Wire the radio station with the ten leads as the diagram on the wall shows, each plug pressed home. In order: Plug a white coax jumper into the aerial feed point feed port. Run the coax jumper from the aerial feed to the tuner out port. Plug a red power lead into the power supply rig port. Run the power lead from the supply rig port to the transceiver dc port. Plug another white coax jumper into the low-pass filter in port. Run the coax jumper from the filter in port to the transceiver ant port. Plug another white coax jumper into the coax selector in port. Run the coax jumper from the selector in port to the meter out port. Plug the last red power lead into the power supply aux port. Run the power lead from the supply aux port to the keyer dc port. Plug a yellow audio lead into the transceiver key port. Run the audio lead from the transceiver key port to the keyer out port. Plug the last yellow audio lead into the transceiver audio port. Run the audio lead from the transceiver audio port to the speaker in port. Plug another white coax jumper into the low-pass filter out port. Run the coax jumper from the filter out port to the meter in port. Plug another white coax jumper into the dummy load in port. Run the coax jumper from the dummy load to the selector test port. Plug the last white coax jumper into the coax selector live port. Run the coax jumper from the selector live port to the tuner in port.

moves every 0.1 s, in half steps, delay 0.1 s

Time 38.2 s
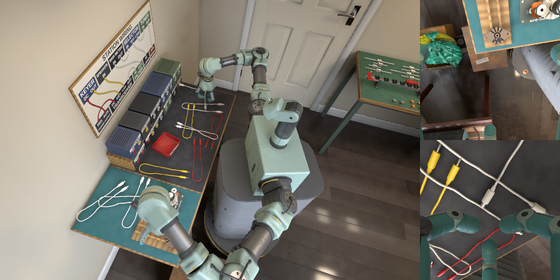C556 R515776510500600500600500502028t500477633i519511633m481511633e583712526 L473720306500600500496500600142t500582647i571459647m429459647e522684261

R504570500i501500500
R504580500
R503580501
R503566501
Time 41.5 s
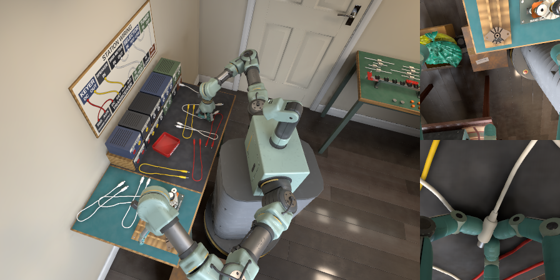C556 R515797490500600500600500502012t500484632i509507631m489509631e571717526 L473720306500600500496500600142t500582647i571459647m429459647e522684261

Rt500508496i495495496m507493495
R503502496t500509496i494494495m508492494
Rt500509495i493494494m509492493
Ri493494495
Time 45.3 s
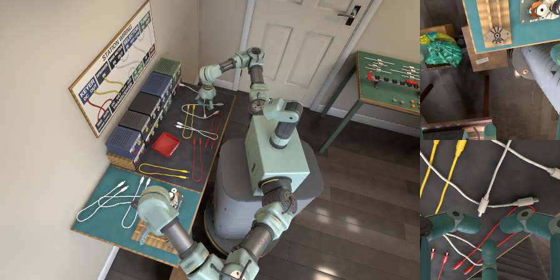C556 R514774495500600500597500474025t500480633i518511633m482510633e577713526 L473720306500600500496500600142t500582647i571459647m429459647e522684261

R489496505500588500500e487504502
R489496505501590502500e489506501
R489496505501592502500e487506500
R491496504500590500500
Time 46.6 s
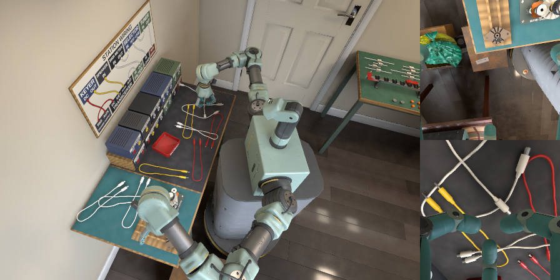C556 R510773497500600500535500406025t500480633i518511633m482510633e574713526 L473720306500600500496500600142t500582647i571459647m429459647e522684261

R503524496500498500500
R504550494
R503570492500496500500
R504582489
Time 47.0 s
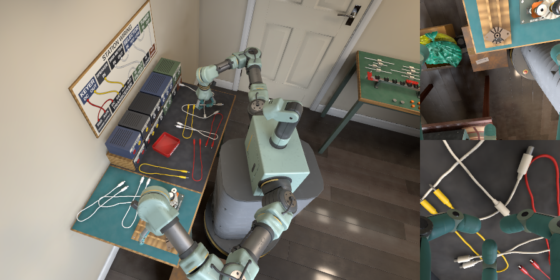C556 R510781496500600500536500407025t500480633i518510633m482510633e573714526 L474720306500600500496500600142t500582647i571459647m429459647e522684261

R505580491501496502500
R504566494
R505552496
R503538496
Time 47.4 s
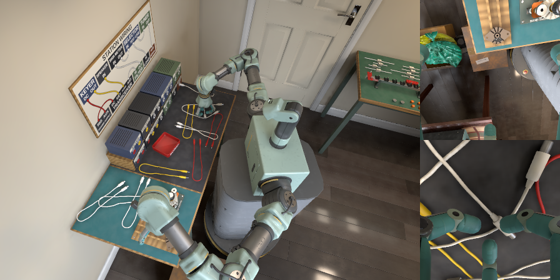C556 R510794495500600500538500408025t500480633i518510633m482510633e571715526 L473720306500600500496500600142t500582647i571459647m429459647e522684261

R503530496
R501520497
R502512499
R502506499
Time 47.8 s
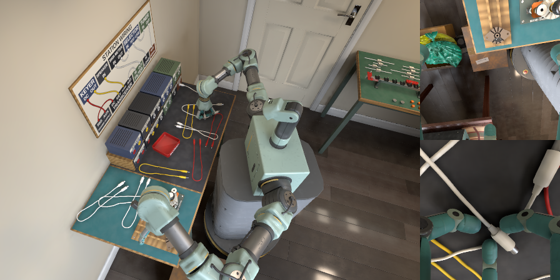C556 R510798495499600500538500408024t500480633i518510633m483510632e569716526 L474720306500600500496500600142t500582647i571459647m429459647e523684261

hold
R503502501
Ri499499500m500501502
hold
Rm500501503
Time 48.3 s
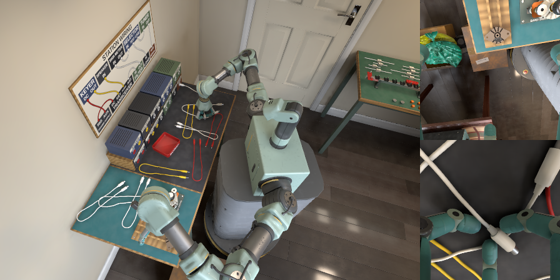C556 R510798495499600500538500408024t500480633i518510633m483510631e569716526 L474720306500600500496500600142t500582647i571459647m429459647e523684261

Ri499500499m499501503
Rt500502500i497498499m501500502
Rt500505500i495497500m503498501
hold
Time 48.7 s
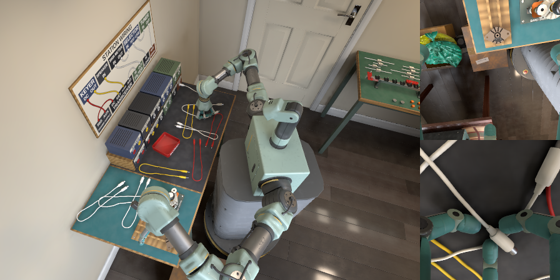C556 R510798495499600500538500408022t500481633i516509632m484510632e569716526 L474720306500600500496500600142t500582647i571459647m429459647e522684261

Rt500505500i496498500m499500501
Rt500504500i500500499
Rt500505499
Rt500505499
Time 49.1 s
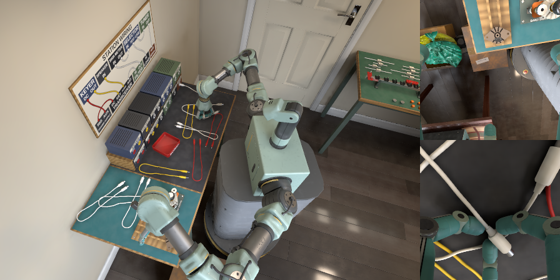C556 R510798495499600500538500408017t500487633i514509633m483510632e569716526 L474720306500600500496500600142t500582647i571459647m429459647e522684261

Rt500505500
Rt500505500
Rt500505500
Rt500505500
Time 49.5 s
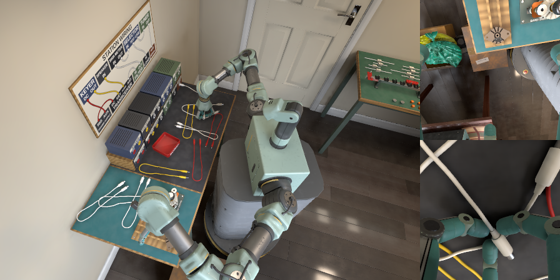C556 R510798495499600500538500408013t500492633i514508632m483510632e569716526 L473720306500600500496500600142t500582647i571459647m429459647e522684261

Rt500505500
Rt500505500
Rt500503498i495497498m504498499
Rt500506494i490494494m509495495
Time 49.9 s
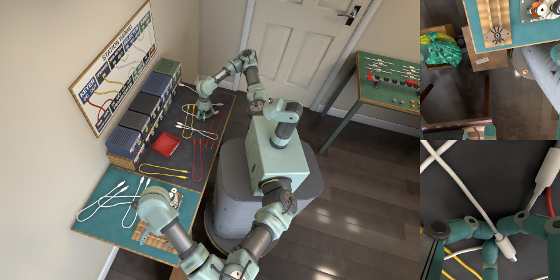C556 R510798495499600500538500408010t500498633i515509633m483510632e569716526 L474720306500600500496500600142t500582647i571459647m429459647e522684261

Rt500509492i485491490m514492492
hold
R503496501m508496496
R502492504t500509494
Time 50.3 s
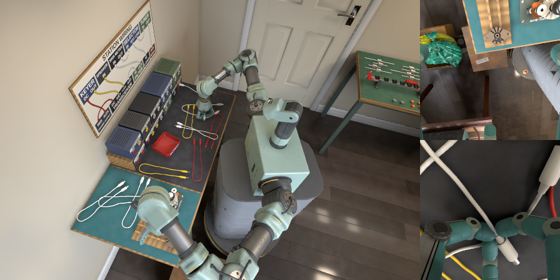C556 R510798495500600500538500408002t500499631i512509631m490506628e569716526 L473720307500600500496500600142t500582647i571459647m429459647e522684261

R503490510
R501488515m507496495
R501480520t500509493i486490491
R501468520m508495495
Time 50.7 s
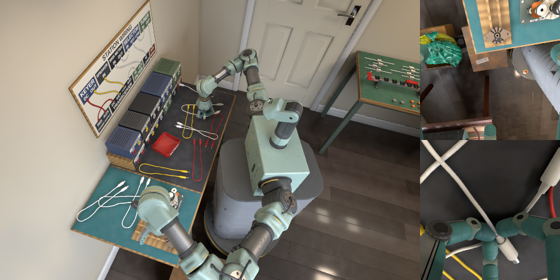C556 R510797497500600500538500408002t500499632i512509632m490506629e571715526 L473720306500600500496500600142t500582647i571459647m429459647e523684261

R501458515
R501452506
R503462501t500510493i486490490
hold
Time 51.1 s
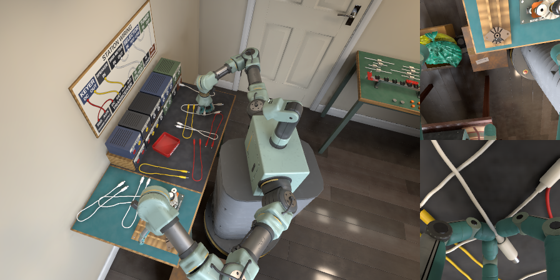C556 R510791499500600500538500407002t500499632i512509632m490505630e573714526 L474720306500600500496500600142t500582647i571459647m429459647e523684261

R502490499m508495494
hold
hold
hold
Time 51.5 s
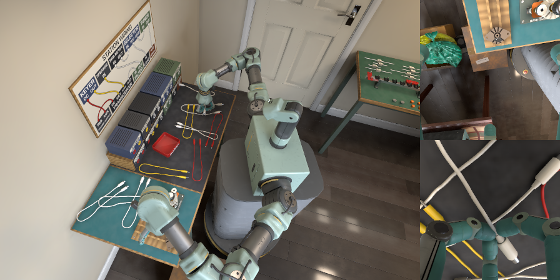C556 R510789499500600500538500408002t500499632i512509632m490506630e573713526 L473720306500600500496500600142t500582647i571459647m429459647e523684261

R500486504t500512490i483488487m511494491
R498472514t500516486i478486481m515491486
R495448531500504500500i478485481m516491486e514500502
R495434545500510500500m516490485
R492432557502530504500i478485481
